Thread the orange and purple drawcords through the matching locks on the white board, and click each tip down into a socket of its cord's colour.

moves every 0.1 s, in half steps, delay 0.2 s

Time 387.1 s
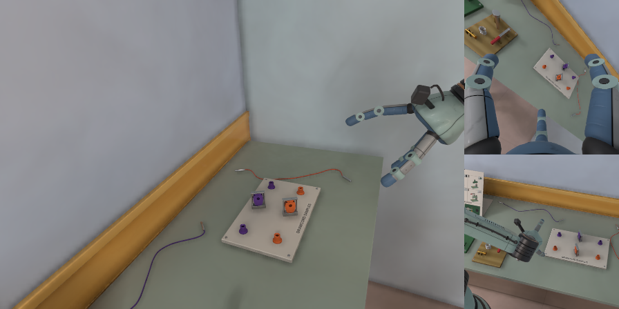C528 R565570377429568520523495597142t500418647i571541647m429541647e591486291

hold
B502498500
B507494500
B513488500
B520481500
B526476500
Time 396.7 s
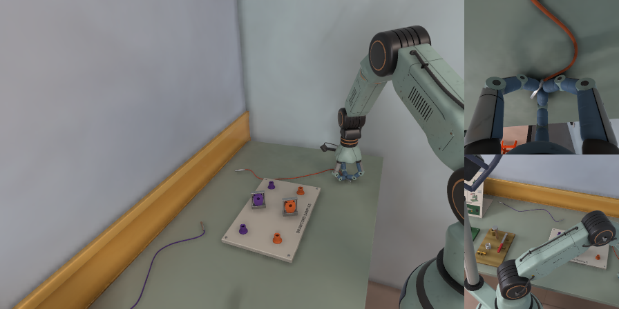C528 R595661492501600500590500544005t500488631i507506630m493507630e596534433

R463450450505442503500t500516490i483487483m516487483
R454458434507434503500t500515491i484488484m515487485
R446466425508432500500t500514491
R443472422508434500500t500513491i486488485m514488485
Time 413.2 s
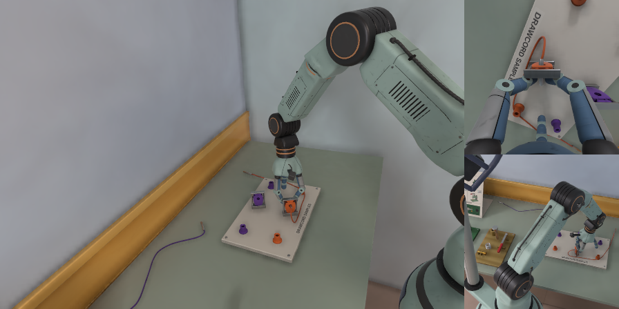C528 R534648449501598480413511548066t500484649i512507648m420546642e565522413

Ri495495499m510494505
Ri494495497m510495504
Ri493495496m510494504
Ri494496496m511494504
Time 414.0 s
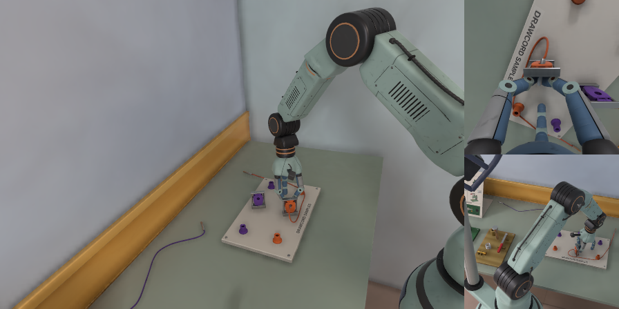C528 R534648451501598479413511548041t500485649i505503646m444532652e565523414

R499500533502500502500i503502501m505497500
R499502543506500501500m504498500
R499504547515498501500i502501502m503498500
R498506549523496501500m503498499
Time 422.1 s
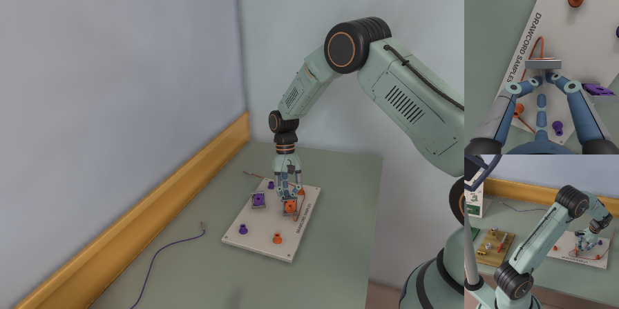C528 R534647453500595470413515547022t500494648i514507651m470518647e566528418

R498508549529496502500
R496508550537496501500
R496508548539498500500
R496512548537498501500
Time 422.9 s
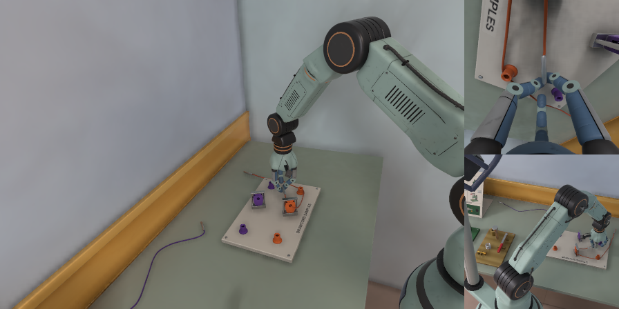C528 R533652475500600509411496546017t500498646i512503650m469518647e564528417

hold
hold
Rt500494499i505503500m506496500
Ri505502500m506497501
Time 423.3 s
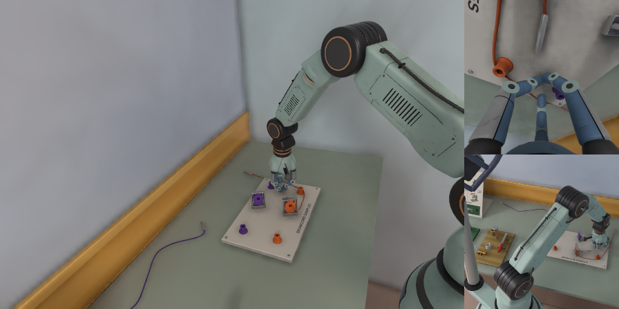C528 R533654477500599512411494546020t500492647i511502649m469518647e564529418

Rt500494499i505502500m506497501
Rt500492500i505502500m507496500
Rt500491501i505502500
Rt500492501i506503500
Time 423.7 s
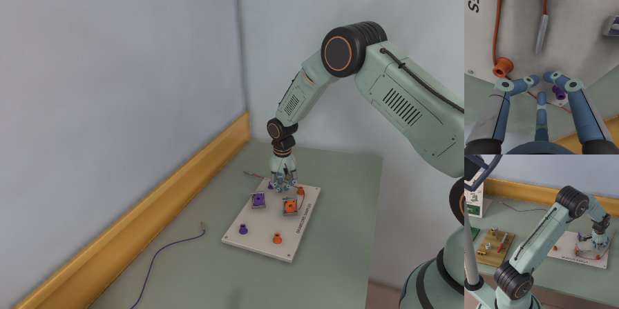C528 R533654477500599512411494546023t500485646i515504649m476514648e564529418

Ri507504501
Ri508506502
Ri506505503
Ri501502502
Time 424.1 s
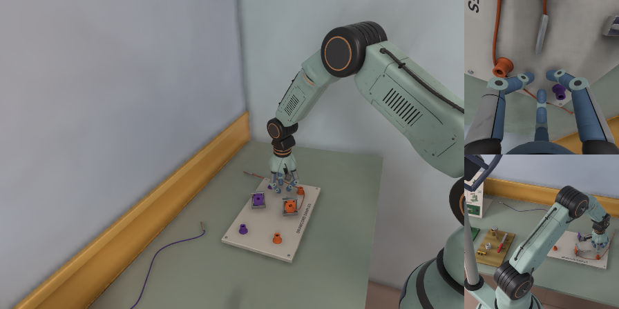C528 R533654477500599512411494546030t500477647i521507649m480512647e564529418

Ri496499501
Ri495498501
R498500502t500490498i504505498m490506496
R496482503502510502500t500491493i508509483m492504486
R492464502503522505500t500493487
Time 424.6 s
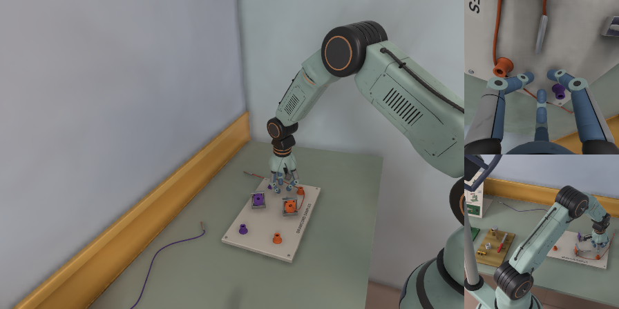C528 R533653476500599512411494546029t500477647i519507650m480512647e564529418

R474458501502540510500t500498488m499500490
R456464505502558512500t500503493i498500495m505497497
R445476509503566516500i494497499m511494499
R442490508501566516500t500504499i489494499
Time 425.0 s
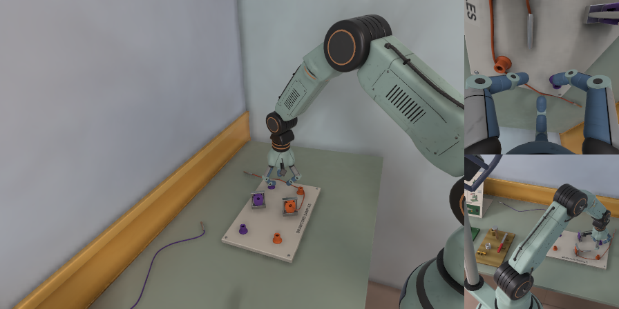C528 R529646477497599514425489565045t500469634i526515634m474515633e564525415

R440496508502566518500t500506499i495497499m505498499
R440498508502566518500t500508500i495497500m503498500
R442502508500564518500t500505500m502499500
R442502508500566520500t500503500
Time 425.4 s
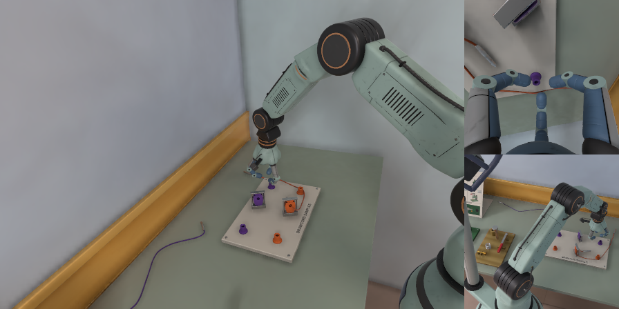C528 R516644479493598517468481593027t500475633i518510632m483510633e559528414

R444504507500566520500t500504500i499499500
R444506507498564521500t500502498i495497497m505497497
R449510508498560519500t500503500i500499500m500500499
R456512507498554519500t500501500m499501500
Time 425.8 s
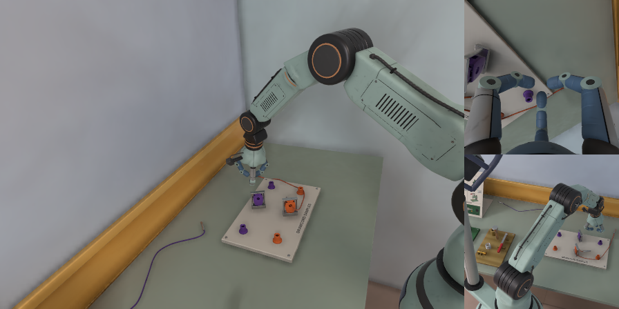C528 R503644481489597521519481596020t500481633i515509633m485509633e554533414

R470514504499542515500i502501501
R484512501498526511500m499501501
R494510501499512504500
hold
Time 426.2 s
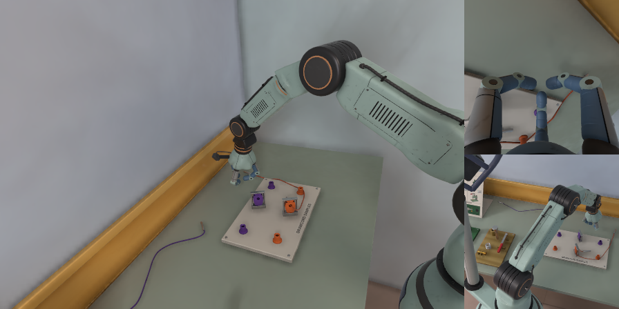C528 R495647482486596524554487583019t500482632i515508633m485509632e551537414

R500500500
hold
hold
B502496500
B505490500
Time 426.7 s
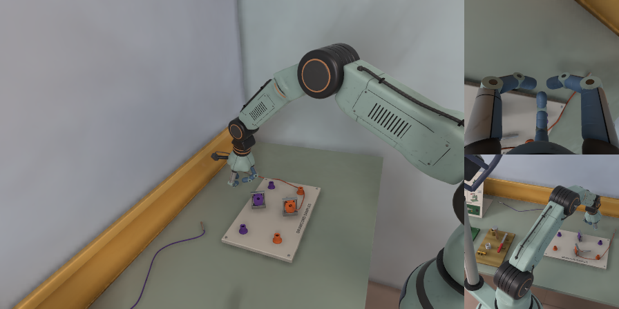C528 R494648482486596524557488582019t500482632i515508633m485509632e551538414

B509482500
B513476500
B515472500
B516469500
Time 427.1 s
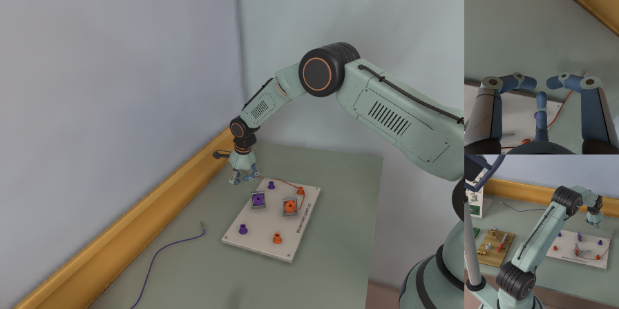C528 R497648487486596524556488582019t500482632i515508633m485509632e554538421

B516467500
B516468500
B515471500
B513476500
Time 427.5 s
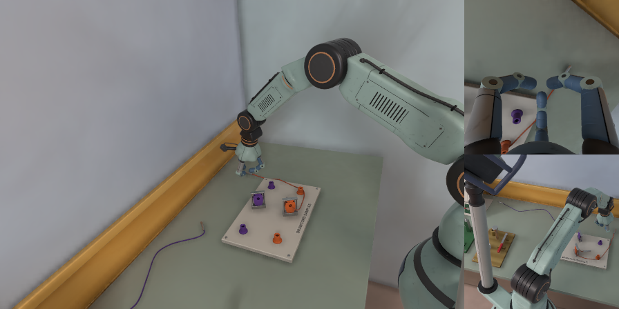C528 R504648502486596524556488582019t500482632i515508633m485509632e561538436

B510482500
B506488500
hold
hold
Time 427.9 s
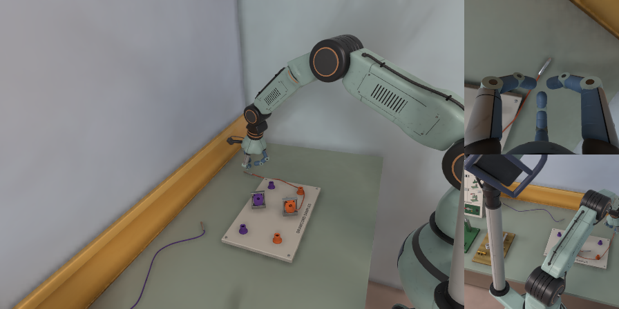C528 R508648512486596524556488582019t500482632i515508633m485509632e565538445

hold
hold
hold
hold
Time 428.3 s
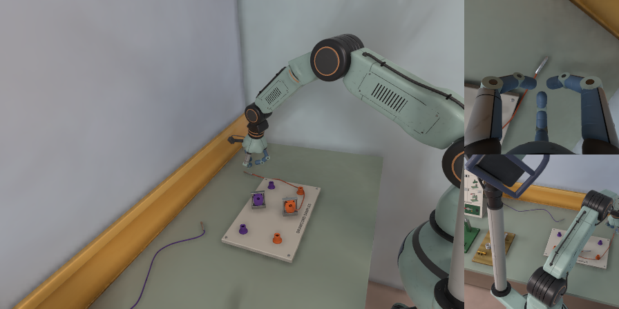C528 R508648512486596524556488582019t500482632i515508633m485509632e565538444

hold
hold
R502512502491504496500
R506524501480508490500
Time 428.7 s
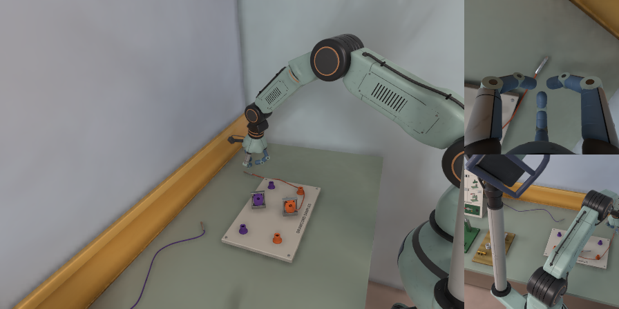C528 R508648512486596524556488582019t500482632i515508633m485509632e565538445

R506536501475510487500
R506540501473512487500
R506544501477510488500
R506542501484506493500
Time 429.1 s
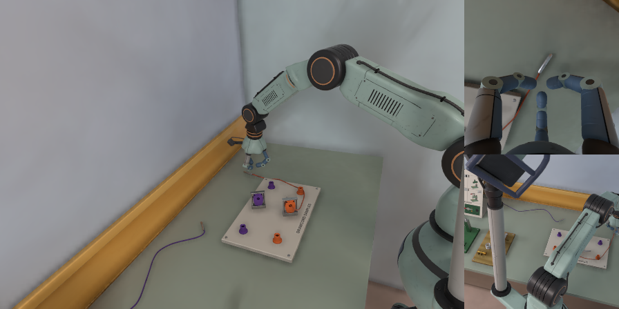C528 R510654512495599510561495579019t500482632i515508633m485509632e562551450

R504534499493504495500
R500522500
R498510498500500500500
R500504500
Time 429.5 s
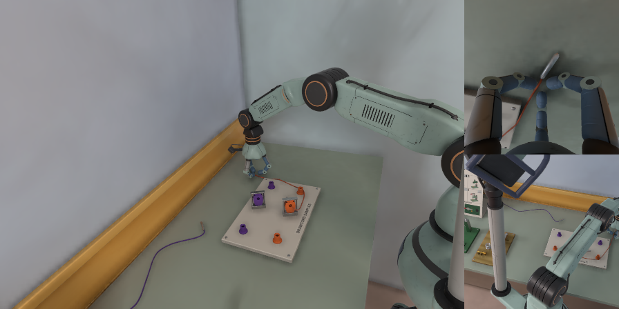C528 R511662512500600500564500577019t500482632i515508633m485509632e561561452

hold
hold
Rt500505500i496498500m504498500
hold
Rm504498500
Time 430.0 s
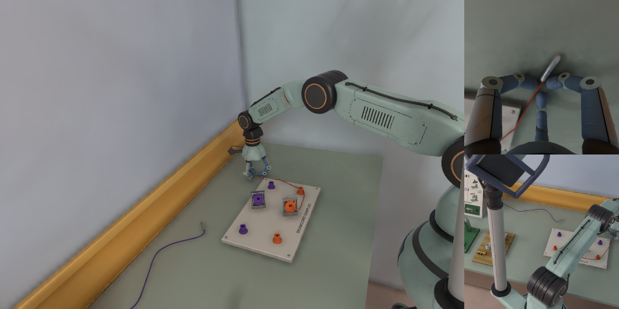C528 R511662512500600500564500577018t500484632i515508632m486509632e561561452

Rt500504501i496498501m504498501
Ri496498501m503498501
Rt500504501m504498501
Rt500504500i496497500m504497500
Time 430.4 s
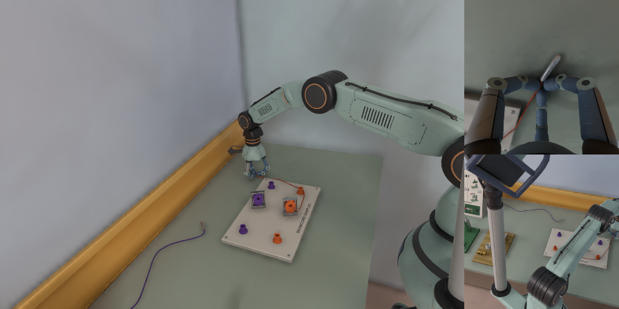C528 R511662512500600500564500577006t500490632i510506633m491506632e561561452

Rt500505500i496497500m504497500
Rt500505500i495497500m504497500
Rt500500499i495497499m505497499
Rt500504498i496497497m504497497
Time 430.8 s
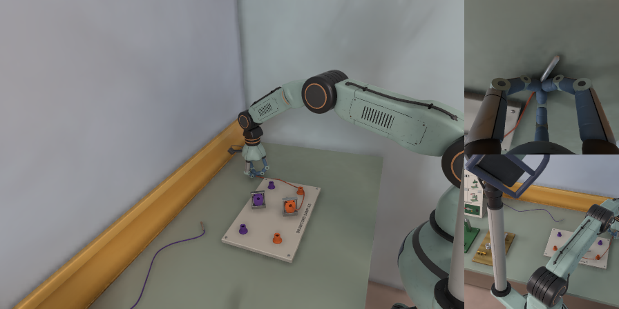C528 R511662512500600500564500577001t500492634i507505634m493505634e561561452

Rt500509493i489493490m511493490
Rt500515489i483491484m517490484
Rt500516488i481489482m519489482
hold
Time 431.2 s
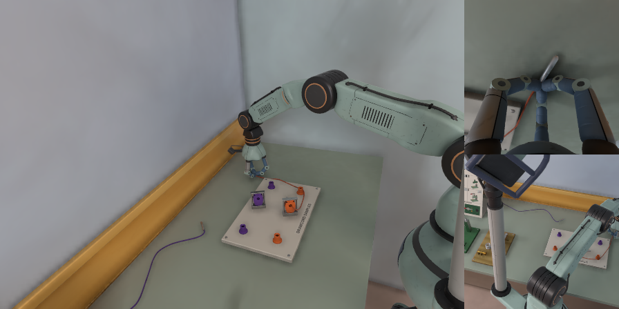C528 R511662512500600500564500577000t500492633i507505633m494504633e561561452

Rm518489483
hold
hold
hold
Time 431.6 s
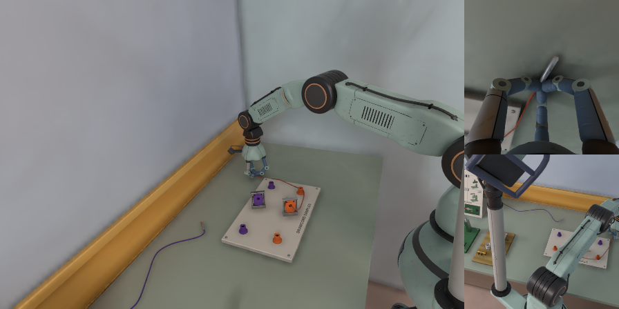C528 R511662512500600500564500577000t500493633i506505633m494504633e561561452

hold
hold
R500494500500498500500
R502478500500496500500
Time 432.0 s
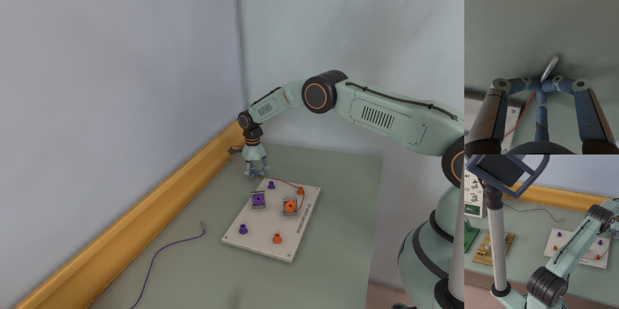C528 R511662512500600500564500577000t500493633i506505633m494504633e561561452

R507454496502490502500
R515436493504484501500
R533432483507476503500
R554440473511470506500
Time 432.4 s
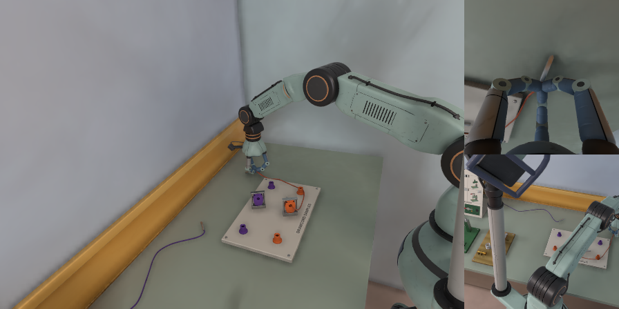C528 R512653511499600502558499581000t500493633i506505633m494504633e563552450

R566450464513468505500t500511492i486491488m514491488
R572466461515468505500t500512491i485490487m515490487
R574476462515468505500t500513490i483489485m516490485
R576478460517468503500t500514489i482489484m517489483
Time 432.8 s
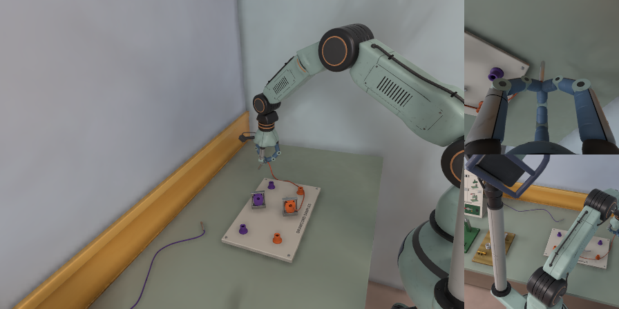C528 R526642504493599512538492592000t500493633i506505633m494504634e572527443

R575480458516468501500t500515488i482488482m518489482
R575482456515468501500
R570486453512468498500t500513490i484489485m516490485
R565488450509466492500t500509493i488492490m511493490
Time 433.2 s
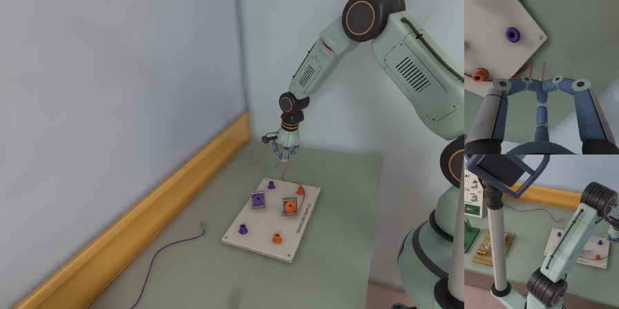C528 R542637496486597522514480597000t500493633i506505633m494504634e583512435

R560490445504466489500t500508494i490493491m510493491
R555492442500466488500t500510493i488492490m512492490
R545496440493466487500t500511492i486491488m513491488
R535498442491468486500t500513490i485490486m515490486
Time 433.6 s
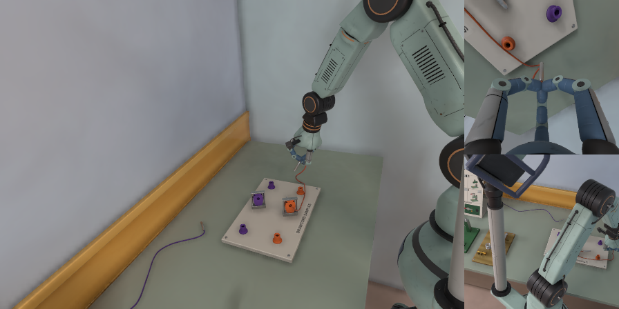C528 R556635484486596523487476596000t500493634i506505634m494504634e590503427

R526500439491468486500i484489485m516490485
R516500438489468486500t500514488i482489483m517489483
R506500438489466488500
R497500435492464489500t500514489
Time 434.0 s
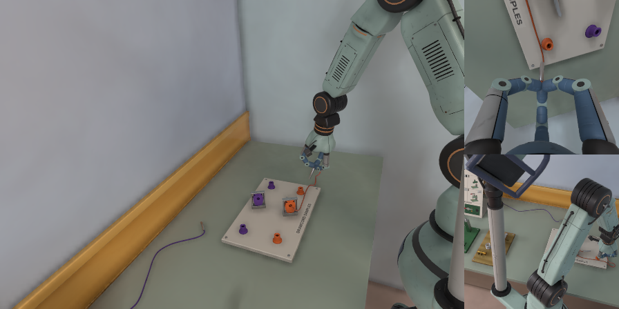C528 R562635470492599513462484591000t500493633i506505633m494504634e592500422

R487500435494466491500
R477500435494466493500
R468500435494464493500
R464500436495464495500
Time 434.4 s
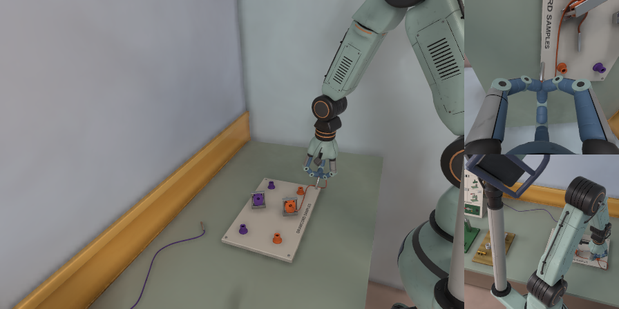C528 R560635456496600507438492578000t500493633i506505633m494504634e591498417

R460500435495464497500
R458502435495464497500
R459502439498464498500t500515488m518489482
R455500440502464500500
